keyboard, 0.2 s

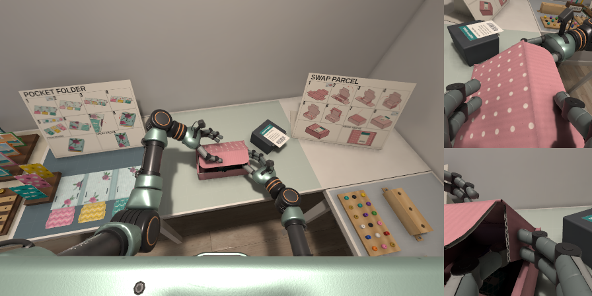R 104 649 400, -48 15 86, 88 12 47, 0, tips 0 -8 146, 12 6 147, -12 8 146. L -14 594 396, 81 59 -3, 4 -11 -99, 90, tips 0 54 146, 12 -53 147, -12 -52 147. Base. Head 0 56. Camera 1545, 0 83 56, 100 0 0

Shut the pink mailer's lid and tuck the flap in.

L> x1 thumb 0 0 -1
